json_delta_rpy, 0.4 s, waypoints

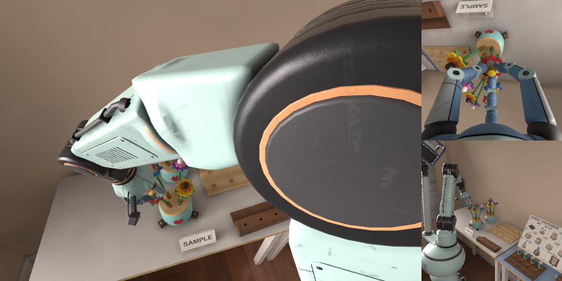R 360 265 1046, 19 -19 -96, 54 84 -6, 22, tips 0 -19 147, 17 9 147, -16 9 147. Base. Head -16 46. Camera 50 187 1533, 67 -19 -72, -28 -96 0

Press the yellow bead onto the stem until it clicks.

{"arm": {"position": {"x": 0.4, "y": -0.7, "z": -1.7}, "rotation": {"roll": 0.0, "pitch": -0.1, "yaw": 0.0}, "grip": 0.08, "thumb": {"thumb_x": 0.0, "thumb_y": 6.0, "thumb_z": 0.0}, "index": {"index_x": -5.0, "index_y": -3.0, "index_z": 0.0}, "middle": {"middle_x": 5.0, "middle_y": -3.0, "middle_z": 0.0}}, "base": {"forward": 0.1, "left": 0.0, "turn_left": 0.0}, "head": {"pan": 0.0, "tilt": -0.1}}
